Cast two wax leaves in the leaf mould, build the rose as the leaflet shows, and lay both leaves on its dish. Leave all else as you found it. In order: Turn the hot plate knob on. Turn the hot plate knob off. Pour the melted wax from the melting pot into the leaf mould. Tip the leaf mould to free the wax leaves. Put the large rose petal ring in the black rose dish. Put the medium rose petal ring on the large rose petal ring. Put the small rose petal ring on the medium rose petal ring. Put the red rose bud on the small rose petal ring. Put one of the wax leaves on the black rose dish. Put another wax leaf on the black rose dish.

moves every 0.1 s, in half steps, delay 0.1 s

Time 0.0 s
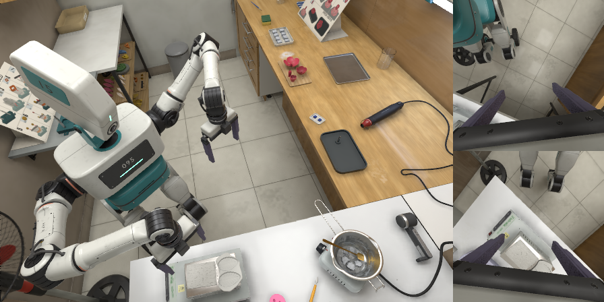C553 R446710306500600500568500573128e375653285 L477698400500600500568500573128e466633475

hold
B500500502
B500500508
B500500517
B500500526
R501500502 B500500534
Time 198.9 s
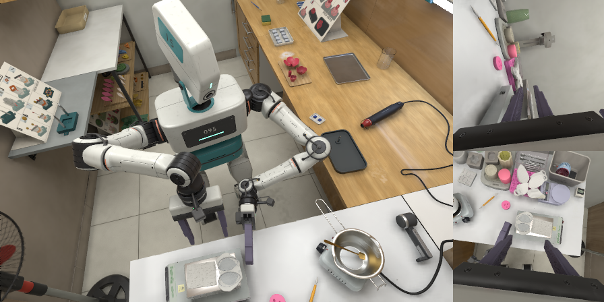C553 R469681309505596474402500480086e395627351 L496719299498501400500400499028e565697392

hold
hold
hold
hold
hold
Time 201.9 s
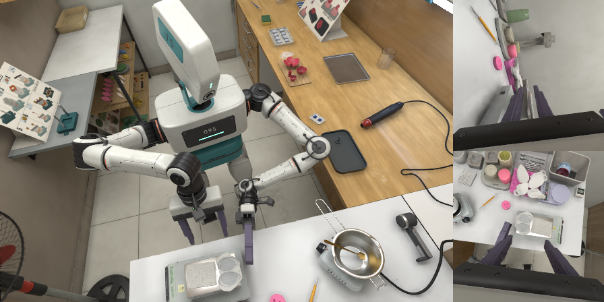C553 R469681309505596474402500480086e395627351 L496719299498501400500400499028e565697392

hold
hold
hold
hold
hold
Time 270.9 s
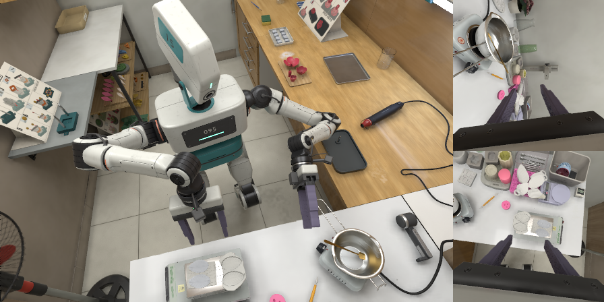C553 R469681309505596474402500480086e395627351 L550690319501532405512406468073e588703439

L597504547523496509508
L596504550524496508500
L594502554524496508507
L591504560524496508500
L587504565524496508506
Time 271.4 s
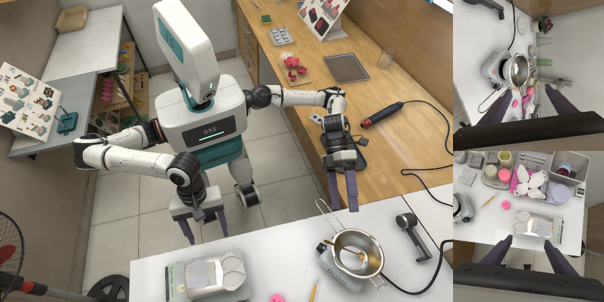C553 R469681309505596474402500480086e395627351 L576691333502552415521416449089e591688457

L583502570524494508500
L579502575524492508505
L575504580525492505500
L573504584525494505503
L568502587526492507500
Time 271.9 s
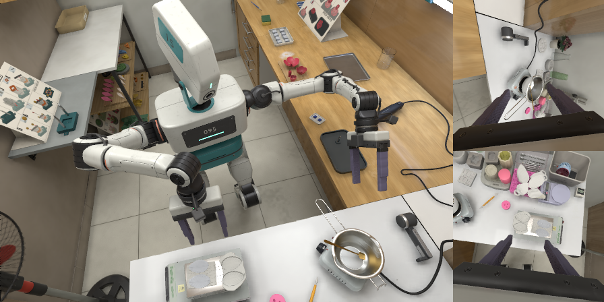C553 R469681309505596474402500480086e395627351 L597692351502568427529430435100e590680467

L564502592525492505503
L559502595525492505500
L554502598525490505500
L549502602524490504500
L544502605524490504500
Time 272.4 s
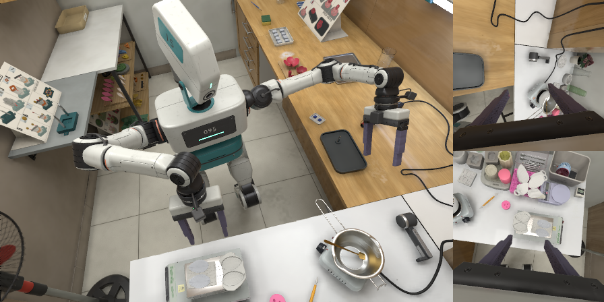C553 R469681309505596474402500480086e395627351 L615692379502584446539450423106e587670477

L539502605524492504500
L538502607525492503500
L536500608525490503500
L534500609524490504500
L534502609524492504500e476462525
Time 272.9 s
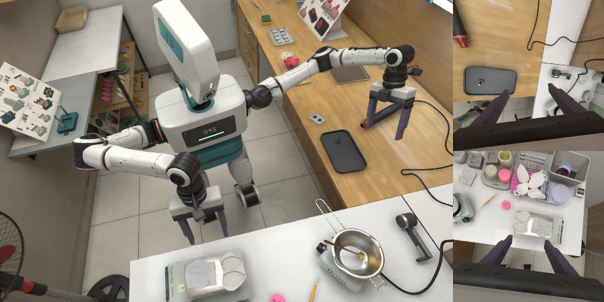C553 R469681309505596474402500480086e395627351 L625692406503593464546467418106e583664483

L536500608523492502500e474442519
L536498608523490502500e474440512
L533498607524490504500e476444504
L534498609524492504500e483458496
L534498604523492502500e489466490
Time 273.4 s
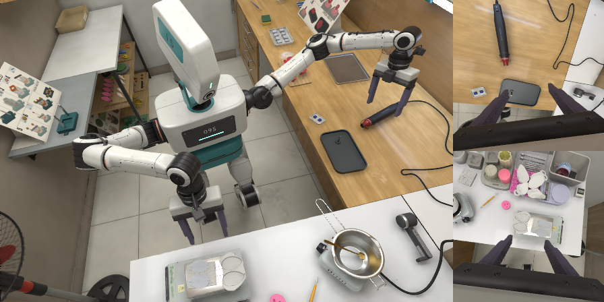C553 R469681309505596474402500480086e395627351 L636692439501599487555489417106e576649487

L528498584520492501500e489466486
L519498559514494500500
L511500531
hold
L500500500502500499500
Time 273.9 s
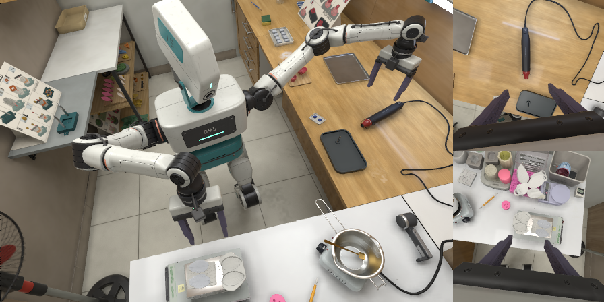C553 R469681309505596474402500480086e395627351 L641691455500600499559499419106e575645485

hold
hold
B499500506
B496500517
L501500502 B493500530
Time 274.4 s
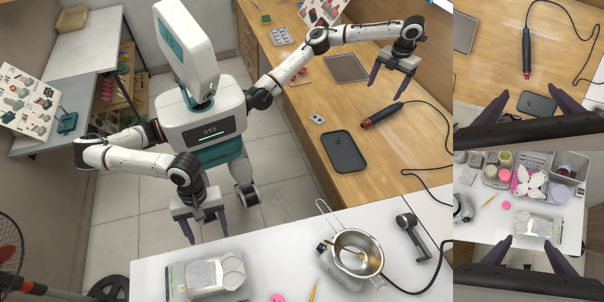C553 R470681309506596474402500479086e396627351 L641691457500600500559500419106e575645486

R503498501 L500500504 B490500541
B488499551
R501500502 L499500503 B487499560
R501500502 B485499567
L501500502 B484499571
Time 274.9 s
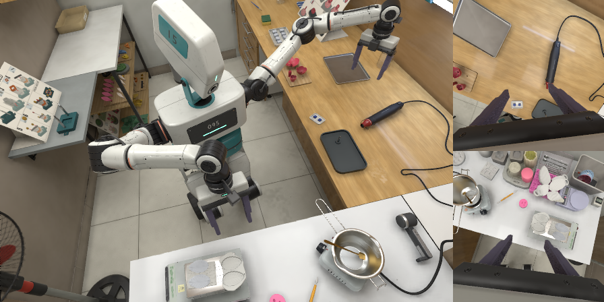C553 R490681319510596475407500463086e410627348 L633691493500600500572500430106e563645510

L499500503 B483499574
B483499575
B483499574
L500500500 B484499571
B485499566
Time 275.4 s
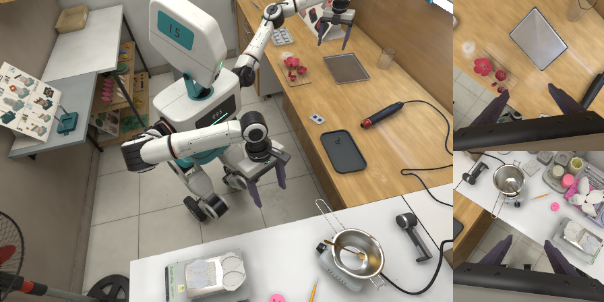C553 R519681342516596479421500439086e434627348 L607691550500600500588500453106e535645547

B486499559
B488499551
L501500497 B491500541
R499500498 B494500529
L503500498 B497500517
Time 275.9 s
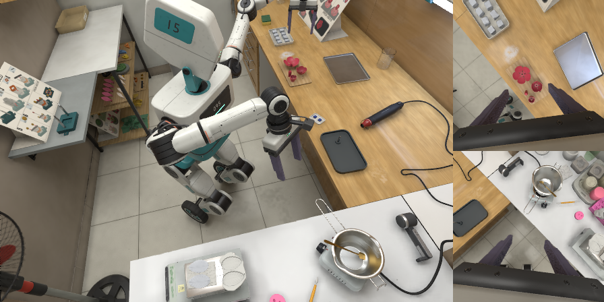C553 R535681365520596483436500423086e451627352 L577691587501600500596499473106e507645568

R498500497 L503498498
hold
hold
hold
L500516500
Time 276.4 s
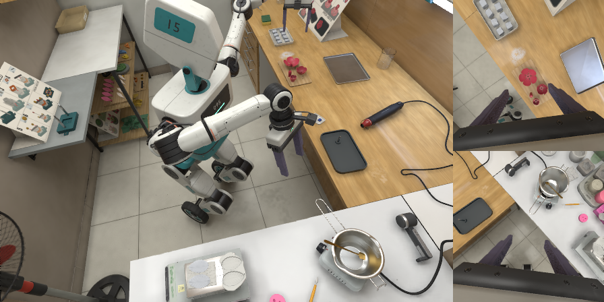C553 R537681367521596484438500421086e453627352 L573691591500600500597500476106e504645570

L500538500
L500564500
L502582499
L501590497e485524514
L501592497e489516509
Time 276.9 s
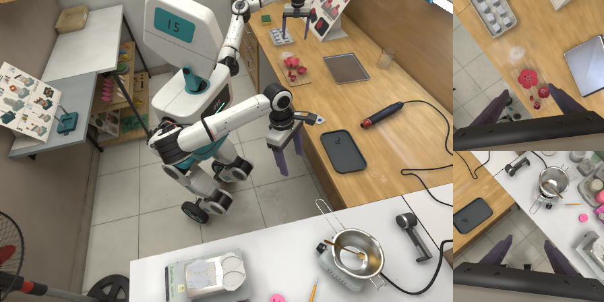C553 R537681368521596484438500421086e453627352 L573704591500600500597500476106e501650573

L502590499
L502586499
L500568500
L500546500
L500522500
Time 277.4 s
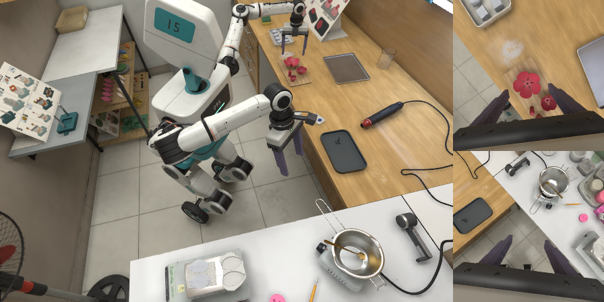C553 R537681368521596484438500421086e453627352 L574729590500600500597500476106e500656575

hold
hold
hold
hold
L494514502
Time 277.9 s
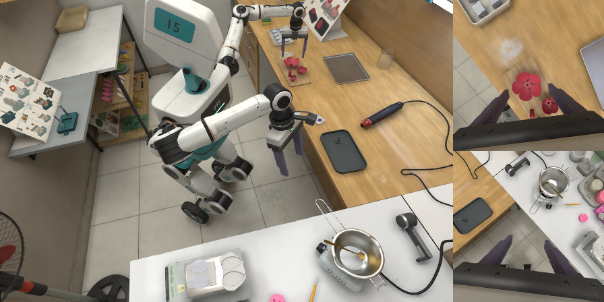C553 R537681367521596484438500421086e453627352 L574730590500600500597500476106e500656576

L489530502
L491540501
L496540500
L499532498
L500520500
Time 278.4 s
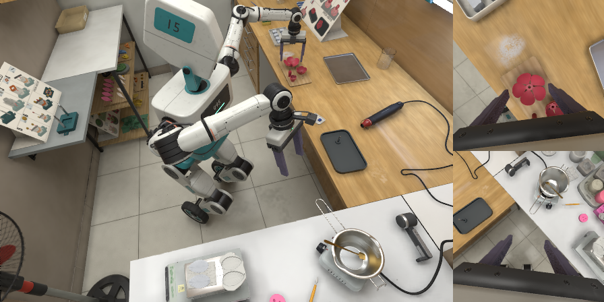C553 R537681368521596484438500421086e453627352 L572738590500600500597500476106e499657576

L500510500
hold
hold
L500500500500500500496
hold
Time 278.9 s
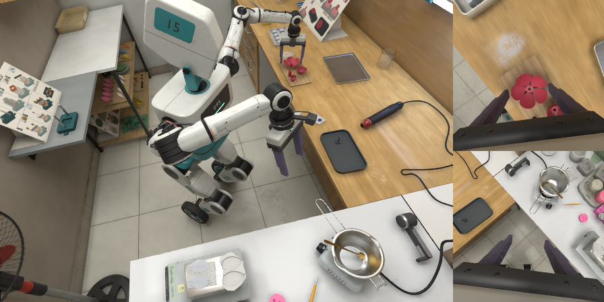C553 R537681367521596484438500421086e453627352 L572741590500600500597500476106e500657576

L500500500500500500496
hold
L500500500500500500496
hold
L500500500500500500496
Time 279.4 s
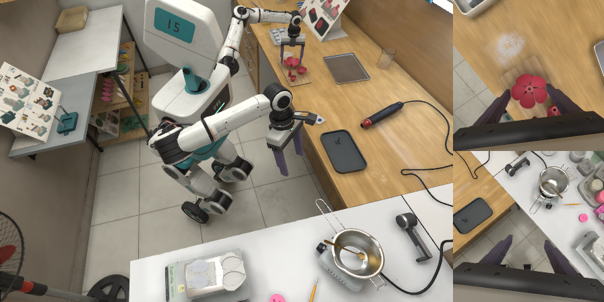C553 R537681367521596484438500421086e453627352 L572741590500600500597500476097e500657576

hold
L500500500500500500496
hold
L500496500500500500496
L500482500
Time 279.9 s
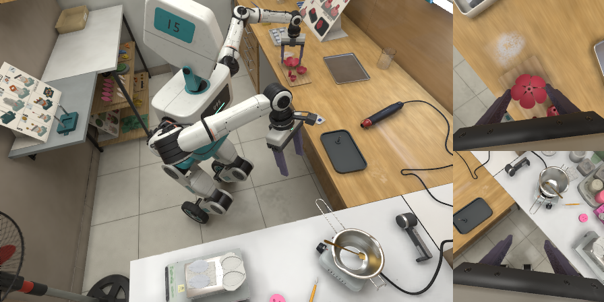C553 R537681367521596484438500421086e453627352 L572741590500600500597500476092e500657576

L500464500500500500496
L499440498500500500505
L502426489
L509440459498504501500
L517466427498508501500
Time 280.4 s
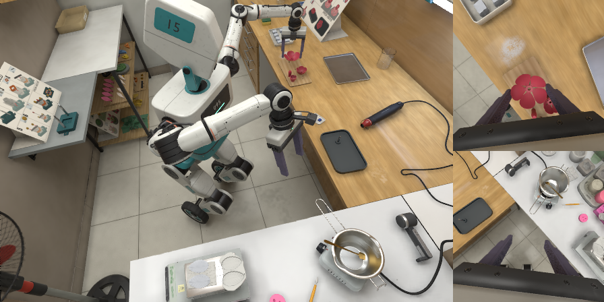C553 R537681368521596484438500421086e453627352 L572729589501600500597499476091e498655576

L521488408501510502500
L521498400500510500500
L523500399498512501500e527506494
L523500399497512499500
L523502399497510499500
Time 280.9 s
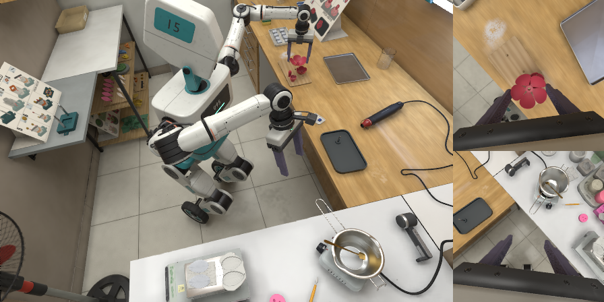C553 R537681368521596483438500421086e453627352 L578724565500600501594500467091e503655574

L523500399498510501500
L523500399500510500500
L523502399500510500500
L521502400497510499500
L522502405497510499500e584628453
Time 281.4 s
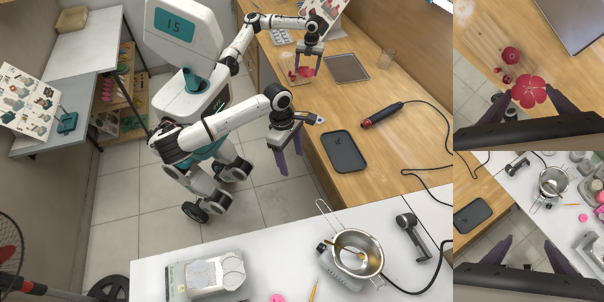C553 R537681367521596483438500421086e453627352 L584724537500600501591501458091e518667571

L522502405500510500500e585612433
L523500402500510500500e574558431
L523498402502510499500e561516437
L521498400500510500500e555498438
L523500399499512498500e549490440
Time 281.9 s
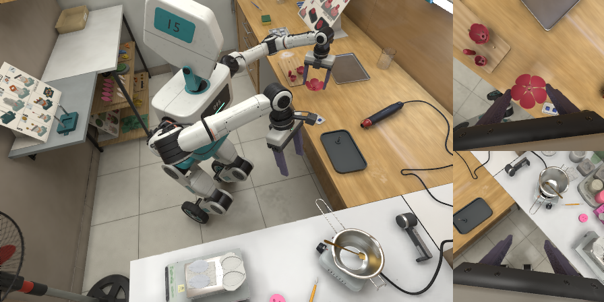C553 R537681368521596483438500421086e453627352 L590724511499600500586501450091e538689555

L523500399499512498500e545486437
L523500399499510498500e541482435
L523500399497510499500e537472436
L523500399497510499500e533466433
L521500400499510498500e532462427
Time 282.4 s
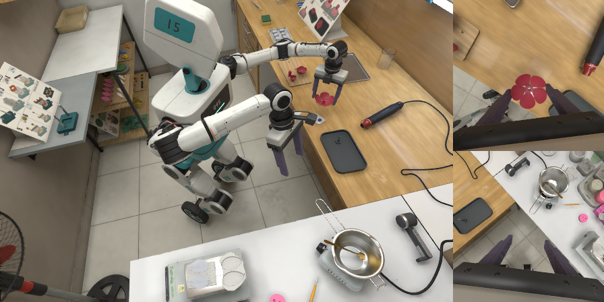C553 R537681367521596483438500421086e453627352 L596724480499600500580501440091e553682532

L521500400499510498500e527472421
Re499500498 L523500399499510498500e524482411
L523502399499510498500
L523500399499512498500
L524502404499510498500
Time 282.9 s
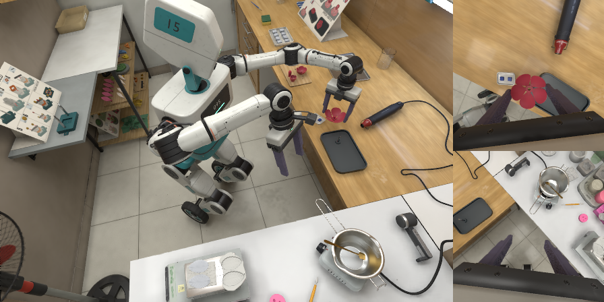C553 R537681368521596483438500421086e453627352 L602724455499600500575501434091e558677512

L521506410499510498500
L513510442
L505512478
L503512498
L501508502
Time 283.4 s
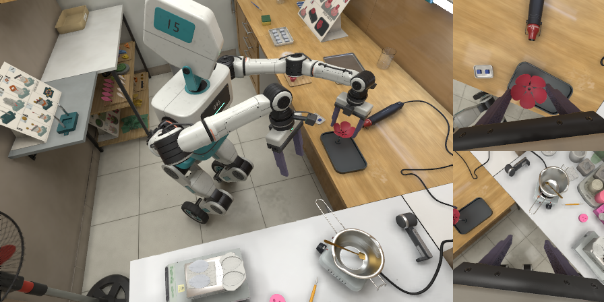C553 R537681368521596484438500421086e453627352 L606726436500600500570500429091e558675491

hold
hold
L496504500
L493508500500502500500
L493514500
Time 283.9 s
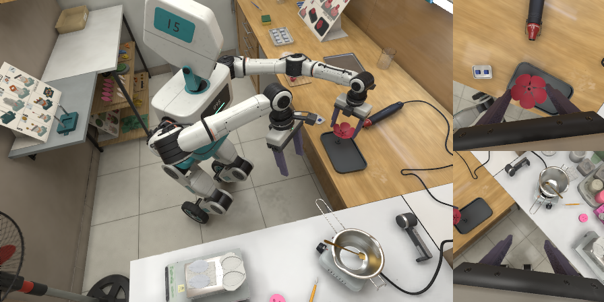C553 R537681367521596484438500421086e453627352 L606727437500600500570500429091e558676492

L493516500500502500500
L494520499
L499520498
L500526500
L500530500
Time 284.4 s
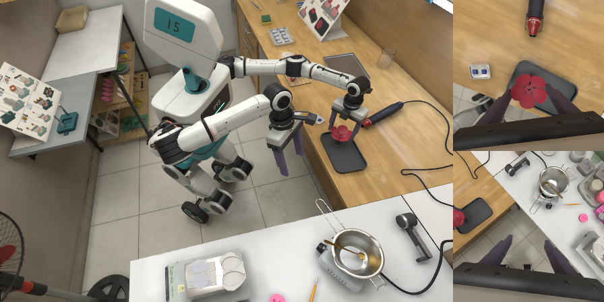C553 R537681367521596484438500421086e453627352 L604732436500600500569500428091e558680494

L500532500
L500530500
L500520500
L500510500
L500504500
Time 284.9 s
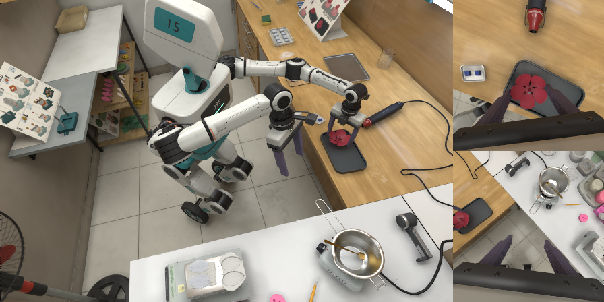C553 R537681367521596484438500421086e453627352 L604740436500600500569500428091e558683495

hold
hold
L500502500500500500512
hold
hold
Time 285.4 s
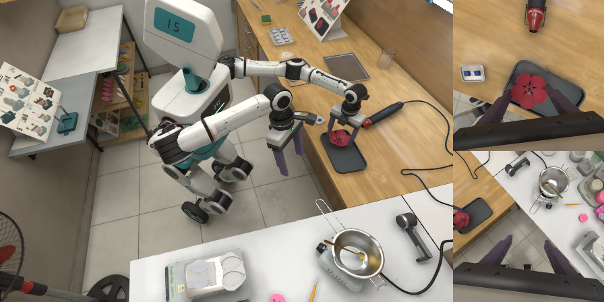C553 R537681367521596484438500421086e453627352 L604740436500600500569500428091e558683495

hold
hold
hold
L500490500
L500472500
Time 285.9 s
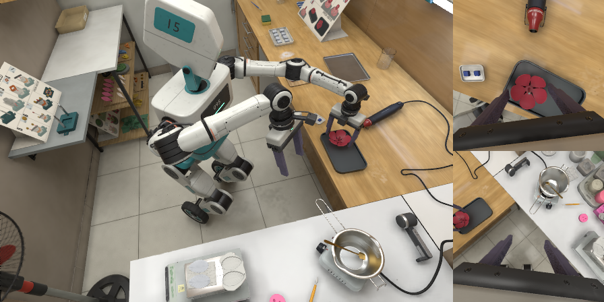C553 R537681368521596484438500421086e453627352 L604740436500600500569500428103e558683495

L500450504
Re501500502 L499432513e500462504
L495440537500496500497e502468537
L487470572500492500500
L485496598501490502500
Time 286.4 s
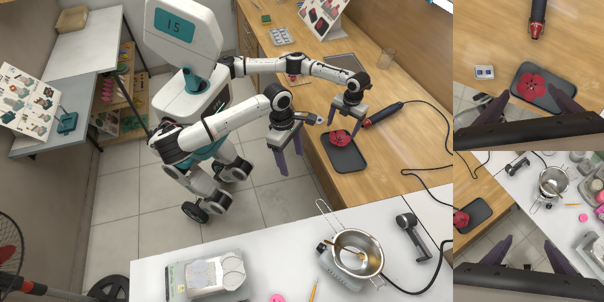C553 R537681367521596484438500421086e453627352 L604727440500600500570499428103e558676498

L483504606501490502497
L482502605501490502500
L482502605501490502500
L483504603499490503495
L483502603499490503500
